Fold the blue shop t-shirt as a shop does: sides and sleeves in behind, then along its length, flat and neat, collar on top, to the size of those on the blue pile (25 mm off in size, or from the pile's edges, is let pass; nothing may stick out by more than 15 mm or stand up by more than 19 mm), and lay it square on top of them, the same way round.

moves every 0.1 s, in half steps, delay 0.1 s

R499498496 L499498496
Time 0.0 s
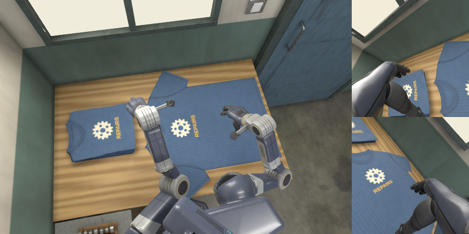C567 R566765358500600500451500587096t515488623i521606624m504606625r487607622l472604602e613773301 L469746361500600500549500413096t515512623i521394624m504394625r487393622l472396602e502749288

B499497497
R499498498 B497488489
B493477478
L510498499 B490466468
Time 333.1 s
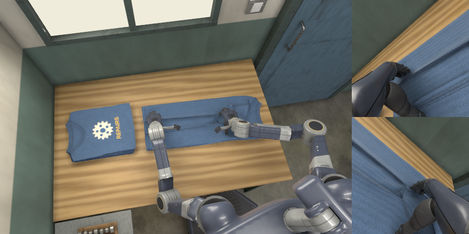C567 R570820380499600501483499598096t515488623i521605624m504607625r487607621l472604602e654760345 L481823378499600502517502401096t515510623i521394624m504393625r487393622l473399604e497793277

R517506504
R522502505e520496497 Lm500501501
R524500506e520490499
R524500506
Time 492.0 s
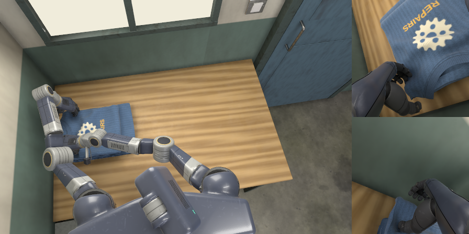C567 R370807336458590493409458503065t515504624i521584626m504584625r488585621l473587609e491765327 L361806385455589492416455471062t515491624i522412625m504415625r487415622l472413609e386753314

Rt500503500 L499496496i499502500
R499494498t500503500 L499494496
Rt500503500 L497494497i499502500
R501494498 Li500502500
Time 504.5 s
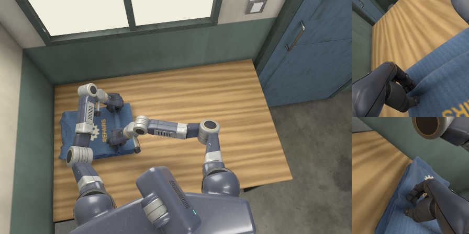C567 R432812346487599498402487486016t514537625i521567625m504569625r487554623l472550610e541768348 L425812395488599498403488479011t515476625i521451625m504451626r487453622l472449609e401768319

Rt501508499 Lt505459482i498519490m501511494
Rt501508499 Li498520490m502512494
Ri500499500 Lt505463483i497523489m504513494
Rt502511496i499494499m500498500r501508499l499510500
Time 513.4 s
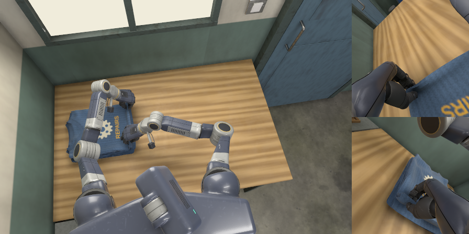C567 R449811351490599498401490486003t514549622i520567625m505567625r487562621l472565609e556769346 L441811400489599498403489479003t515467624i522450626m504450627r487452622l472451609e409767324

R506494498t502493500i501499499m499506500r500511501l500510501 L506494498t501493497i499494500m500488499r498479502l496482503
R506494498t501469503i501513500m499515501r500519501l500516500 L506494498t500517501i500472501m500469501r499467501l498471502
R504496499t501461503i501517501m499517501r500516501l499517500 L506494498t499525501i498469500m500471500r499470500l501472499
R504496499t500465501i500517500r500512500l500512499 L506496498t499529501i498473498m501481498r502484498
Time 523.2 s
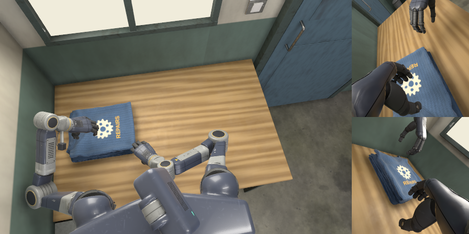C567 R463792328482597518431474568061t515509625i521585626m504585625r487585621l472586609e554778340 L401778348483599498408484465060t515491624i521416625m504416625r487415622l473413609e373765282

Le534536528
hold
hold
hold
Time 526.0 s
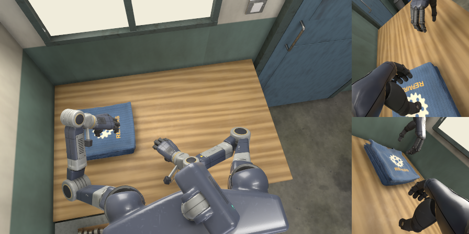C567 R488792331482597518431474568061t515509625i521585626m504585625r487585621l472586609e578777343 L424778351483599497409483462060t515491624i521416625m504416625r487415622l473413609e402771288

L466502494503476497500e482488461
L461504494503474497500e483490457
L456508491503472497500e486492452
L456508491505470497500e487492452
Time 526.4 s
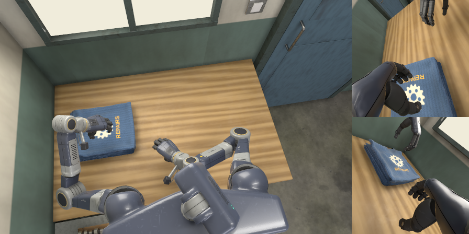C567 R488792331482597518431474568061t515509625i521585626m504585625r487585621l472586609e578778343 L416779350486599497417487446060t515491624i521416625m504416625r487415622l473413609e398769279

L459510492505470497500e492494453
L459512492505470497500e500504461
L459514492505470497500e507514469
L461516492503470497500
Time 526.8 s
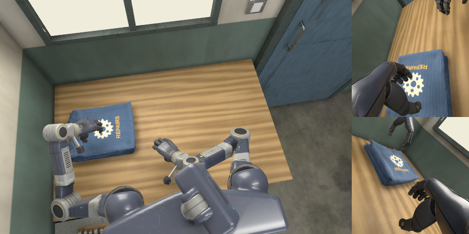C567 R488792331482597518431474568061t515509625i521585626m504585625r487585621l472586609e578777343 L406782348490599497431491428060t515491624i521416625m504416625r487415622l473413609e397769269

L461518492503470497500
L461518492505470497500
L461520492505470497500
L463526491503470497500
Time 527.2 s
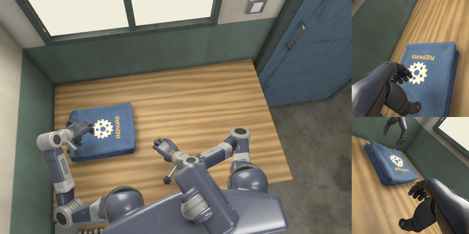C567 R488792331482597518431474568061t515509625i521585626m504585625r487585621l472586609e578778343 L397786347494600498449495414060t515491624i521416625m504416625r487415622l473413609e399773263

L463532491503470495500
L465538493503472495500
L471542493501476496500
L478540493501480498500
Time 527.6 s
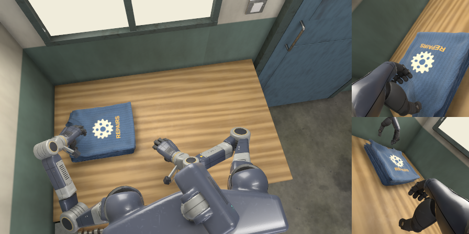C567 R488792331482597518431474568061t515509625i521585626m504585625r487585621l472586609e578778343 L388795345498600499472499404060t515491624i521416625m504416625r487415622l473413609e405780259

L482532494501484498500
L489522497500490500500
L495512497500494500500
L499504498
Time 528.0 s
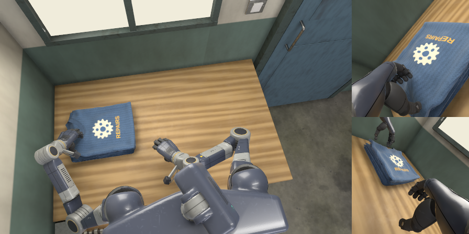C567 R488792331482597518431474568061t515509625i521585626m504585625r487585621l472586609e578778343 L384801345500600500481500402060t515491624i521416625m504416625r487415622l473413609e407783258

hold
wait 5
L502496499
hold
L502498499
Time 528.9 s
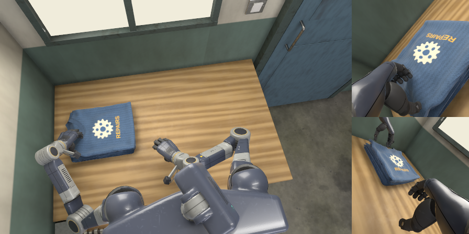C567 R488792331482597518431474568061t515509625i521585626m504585625r487585621l472586609e578778343 L384802345500600500483500402060t515491624i521416625m504416625r487415622l473413609e408783258

hold
L502504499
L504510499
L503516497
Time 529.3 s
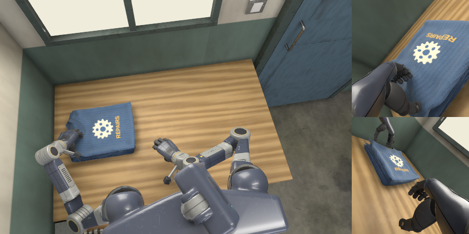C567 R488792331482597518431474568061t515509625i521585626m504585625r487585621l472586609e578778343 L384803345500600500483500402060t515491624i521416625m504416625r487415622l473413609e408783258

L501520498
L502518499
L502512499
L501508498
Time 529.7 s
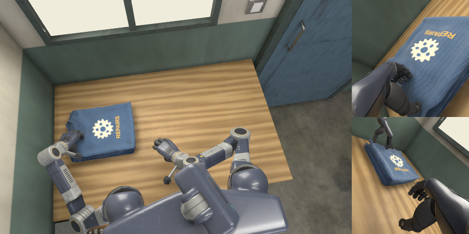C567 R488792331482597518431474568061t515509625i521585626m504585625r487585621l472586609e578778343 L384807345500600500483500402060t515491624i521416625m504416625r487415622l473413609e410785257

L501506498
L502506499
L502508499
L503506497
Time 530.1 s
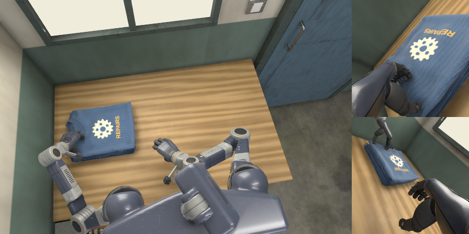C567 R488792331482597518431474568061t515509625i521585626m504585625r487585621l472586609e578778343 L384809345500600500483500402060t515491624i521416625m504416625r487415622l473413609e411786257

L501502498
hold
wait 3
L503502497i499500501
L503504497500498500500
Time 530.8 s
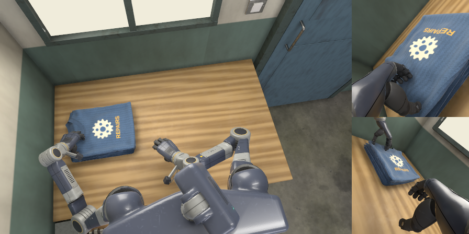C567 R488792331482597518431474568061t515509625i521585626m504585625r487585621l472586609e578778343 L384810345500600500483500402060t515491624i521416625m504416625r487415622l473413609e411786257

L502504499
L502504499
Li500501499
hold
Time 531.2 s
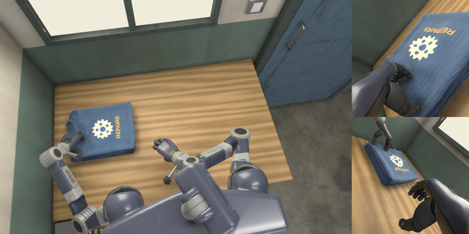C567 R488792331482597518431474568061t515509625i521585626m504585625r487585621l472586609e578778343 L384811345500600500483500401060t515491624i520416626m504416625r487415622l473413609e412787257

Li501500499
Lm499500500
L501496498t501500500
L501490498
L502484499
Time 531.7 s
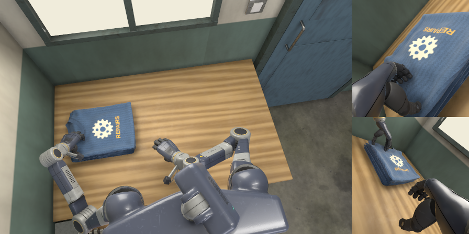C567 R488792331482597518431474568061t515509625i521585626m504585625r487585621l472586609e578778343 L384810344500600500483500401060t515491624i521416625m504416625r487415622l473413609e412787257

L502478499
L501470498
L502466499m501500500
L501470504
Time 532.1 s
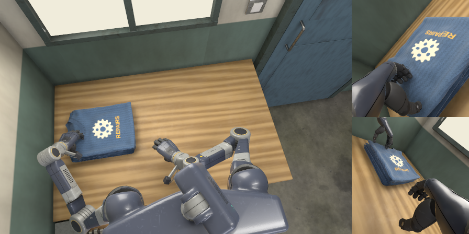C567 R488792331482597518431474568061t515509625i521585626m504585625r487585621l472586609e578778343 L384805344500600500484500401060t515491624i521416625m503416625r487415622l473413609e410785258

L502474508
L499472519
L496470532501496502500
L493478545501492502500
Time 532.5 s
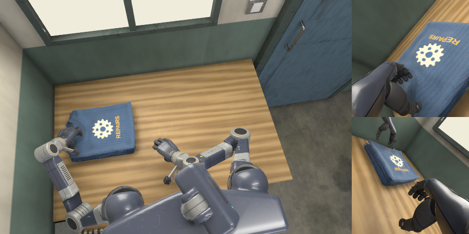C567 R488792331482597518431474568061t515509625i521585626m504585625r487585621l472586609e578778343 L383798349500600500485500401060t515491624i521416625m504416625r487415622l473413609e405781262

L490488556500488500500e478476537
L487492563500486500500e480474542
L487494568502486499500e485476547
L488498567502486501500e490478548
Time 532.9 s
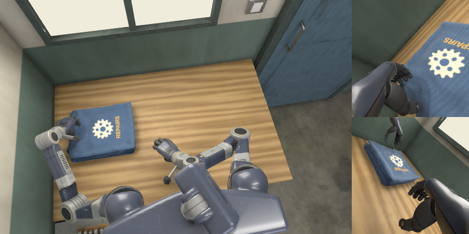C567 R488792331482597518431474568061t515509625i521585626m504585625r487585621l472586609e578778343 L380797363500600500494500400060t515491624i521416625m504416625r487415622l473413609e401775271

L492502564501488502500
L492508558501490502500
L493512551502490501500
L495510536
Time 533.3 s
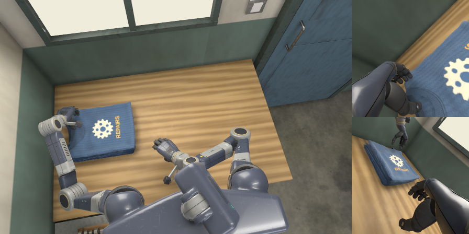C567 R488792331482597518431474568061t515509625i521585626m504585625r487585621l472586609e578777343 L378799376500600500503500400060t515491624i521416625m504416625r487415622l473413609e400772281

L499506521500496500500
L500502508
hold
hold
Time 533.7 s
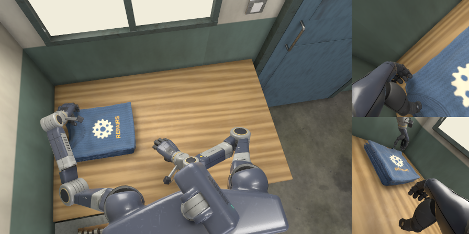C567 R488792331482597518431474568061t515509625i521585626m504585625r487585621l472586609e578777343 L377800380500600500504500400060t515491624i521416625m504416625r487415622l473413609e400771284

hold
L505504503
L508510508
L508514508
L507516504
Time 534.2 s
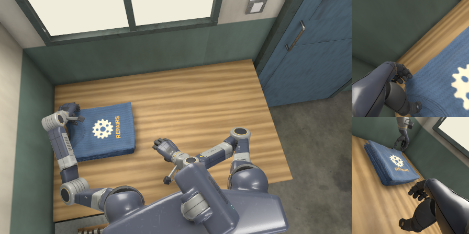C567 R488792331482597518431474568061t515509625i521585626m504585625r487585621l472586609e578777343 L378802381500600500504500400060t515491624i521416625m504416625r487415622l473413609e401772285

L504520501
L502522499
L502520499
L503518497
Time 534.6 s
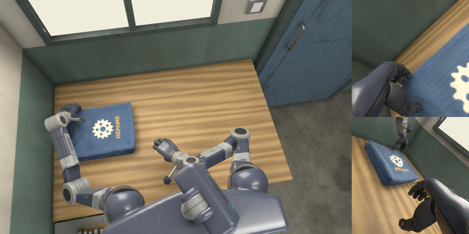C567 R488792331482597518431474568061t515509625i521585626m504585625r487585621l472586609e578777343 L378806381500600500504500400060t515491624i521416625m504416625r487415622l473413609e402773285

L503516497
L501514498
L502510499
L502506499
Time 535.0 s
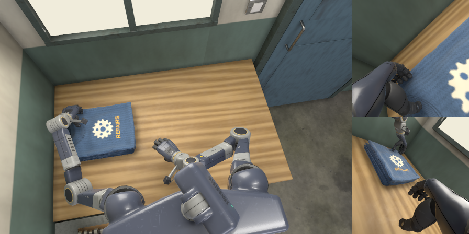C567 R488792331482597518431474568061t515509625i521585626m504585625r487585621l472586609e578777343 L378810381500600500504500400060t515491624i521416625m504416625r487415622l473413609e403775284

hold
L501500498i500500501
Lm499500500
hold
L502496499
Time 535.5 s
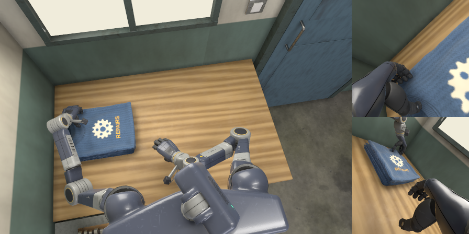C567 R488792331482597518431474568061t515509625i521585626m504585625r487585621l472586609e578777343 L378811381500600500504500400060t515491624i521416626m504416625r487415622l473413609e404775284

L502490499i499499500
L501482498m500499500
L501476498e489488499
L502470499m501500500
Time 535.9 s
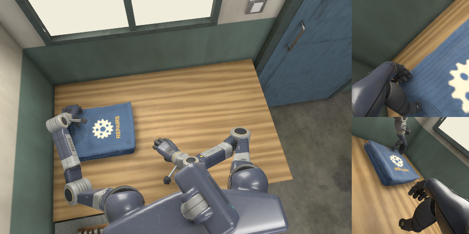C567 R488792331482597518431474568061t515509625i521585626m504585625r487585621l472586609e578777343 L378809381500600500504500400060t515491624i520415626m503416625r487415622l473413609e403775285

L504466499i501500500
L507468496500502500500
L513474493500504500500
L522474488500508500500
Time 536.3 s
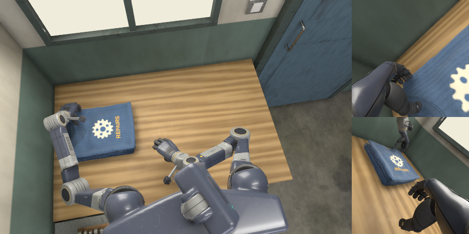C567 R488792331482597518431474568061t515509625i521585626m504585625r487585621l472586609e578778343 L379802381500600500503500400060t515491624i521415626m504416625r487415622l473413609e401772284

L531472484500514500500
L540482477500518500500
L545494476500520500500
L551500474500522500500
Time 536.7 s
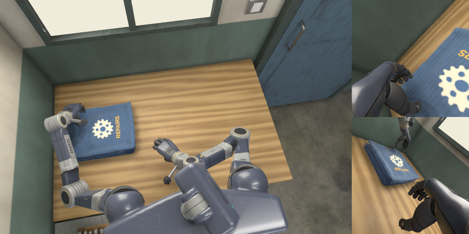C567 R488792331482597518431474568061t515509625i521585626m504585625r487585621l472586609e578778343 L386798377500600500492500400060t515491624i521415626m504416625r487415622l473413609e401773282

L555500471500522500500
L556502469500522500500e507514478
L555504471500520500500
L543504476499516498500
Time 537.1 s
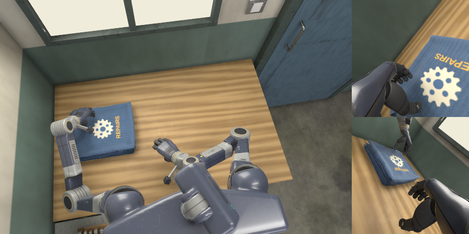C567 R488792331482597518431474568061t515509625i521585626m504585625r487585621l472586609e578778343 L399799371499600500474500403060t515491624i521415626m504416625r487415622l473413609e403778276

L529502484499510498500
L514500492500504500500t499500500
hold
hold
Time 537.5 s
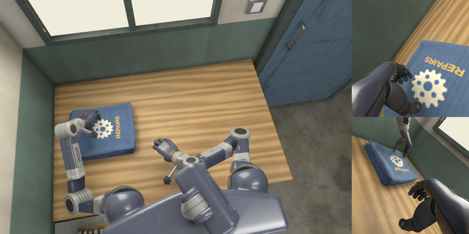C567 R488792331482597518431474568061t515509625i521585626m504585625r487585621l472586609e578778343 L403800369500600500470500405060t515491624i521415626m504416625r487415622l473413609e404779275

hold
L501508498
L498516494
L499522496
L501524498
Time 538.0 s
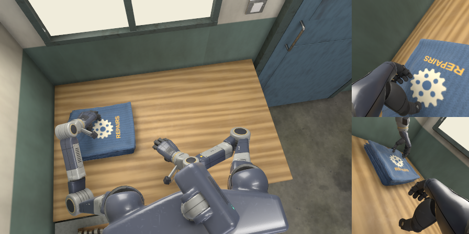C567 R488792331482597518431474568061t515509625i521585626m504585625r487585621l472586609e578778343 L402801368500600500470500405060t515491624i521415626m504416625r487415622l473413609e405780274

L503526497
L501524498
L502520499
L502518499
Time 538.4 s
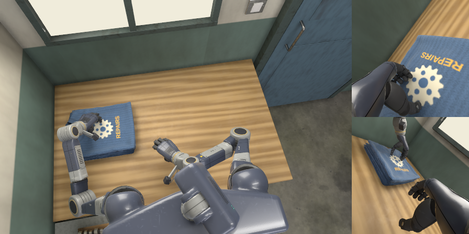C567 R488792331482597518431474568061t515509625i521585626m504585625r487585621l472586609e578778343 L402808368500600500470500405060t515491624i521415626m504416625r487415622l473413609e408783273

L501514498
L501510498
hold
Lt501500500m499500500
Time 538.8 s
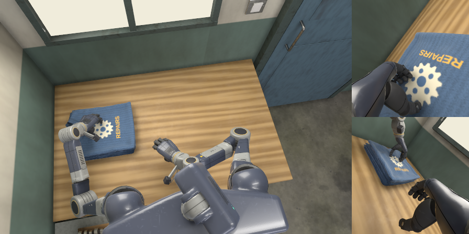C567 R488792331482597518431474568061t515509625i521585626m504585625r487585621l472586609e578778343 L402811368500600500470500405060t515491624i521415626m504416625r487415622l473413609e408784273

hold
Li499500499
L502496499
L502492499
L501484498
L501474498
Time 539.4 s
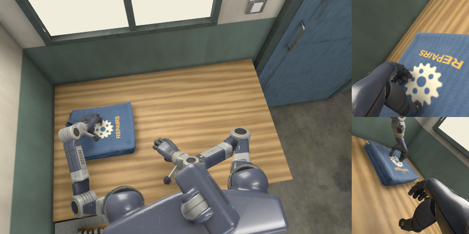C567 R488792331482597518431474568061t515509625i521585626m504585625r487585621l472586609e578778343 L402810368500600500470500405060t515491624i520416625m504416625r487415622l473413609e408784273

L501466498e485482504
L502464499
L501468498500498500500
L503472495501496502500
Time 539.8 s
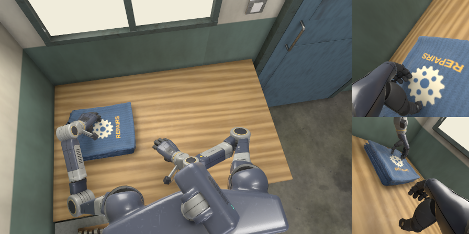C567 R488792331482597518431474568061t515509625i521585626m504585625r487585621l472586609e578778343 L402804368500600500470500405060t515491624i520415625m503416625r487415622l473413609e406781274

L498464492499494504500
L495452489500490506500
L494444483500484508500
L493444479499480511500
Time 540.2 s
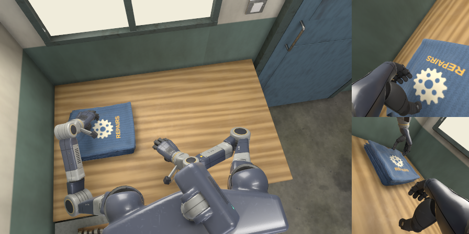C567 R488792331482597518431474568061t515509625i521585626m504585625r487585621l472586609e578778343 L402796367497600500475499403060t515491624i520415625m503416625r487415622l473413609e404778274

L489444474499480513500
L486446471502480514500e480476489
L483448465502478514500
L480450462500478515500
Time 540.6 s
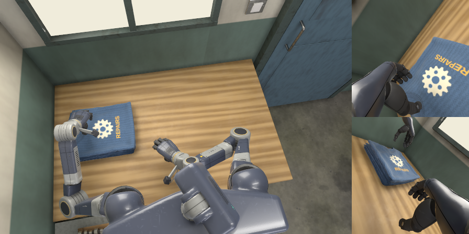C567 R488792331482597518431474568061t515509625i521585626m504585625r487585621l472586609e578778343 L398784362488599499490498401060t515491624i520415625m503416625r487415622l473413609e400774272

L478456462499480513500
L480464464499482513500
L484474471501488510500
L491482482500492506500
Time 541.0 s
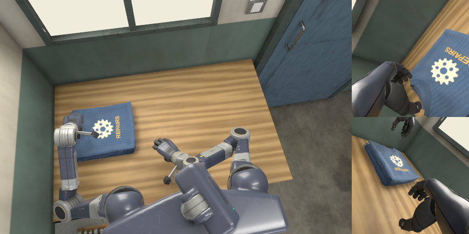C567 R488792331482597518431474568061t515509625i521585626m504585625r487585621l472586609e578778343 L393774353478598497506498400060t515491624i520415625m503416625r487415622l473413609e397770269

L497492490
hold
hold
L503496487501500498500
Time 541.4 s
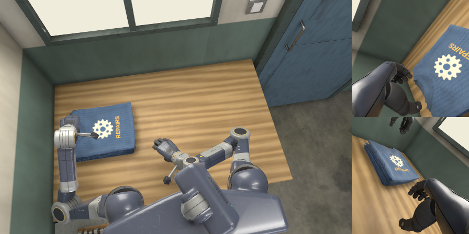C567 R488792331482597518431474568061t515509625i521585626m504585625r487585621l472586609e578778343 L391772351476597496510498401060t515491624i520415625m503416625r487415622l473413609e397769268

L504494474
L504492460501498496500
L507490447500498494500
L507490438502498493500e510508458
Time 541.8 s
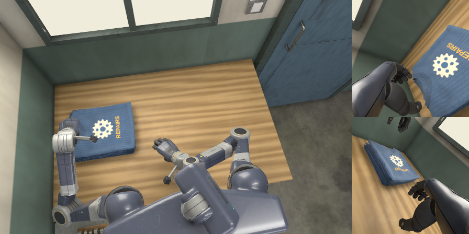C567 R488792331482597518431474568061t515509625i521585626m504585625r487585621l472586609e578778343 L392772346478597496511498401060t515491624i520415625m503416625r487415622l473413609e398771264

L504488437502498493500
L505490439500498494500
L506490443500498494500
L505492455500498494500
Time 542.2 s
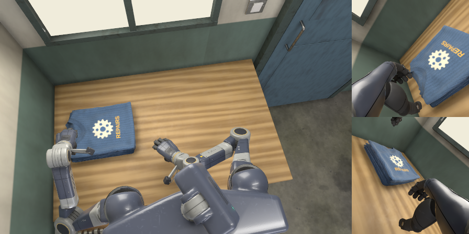C567 R488792331482597518431474568061t515509625i521585626m504585625r487585621l472586609e578778343 L393769331483599498512500401060t515491624i520415625m503416625r487415622l473413609e401774253

L503494470
L502496485
hold
hold
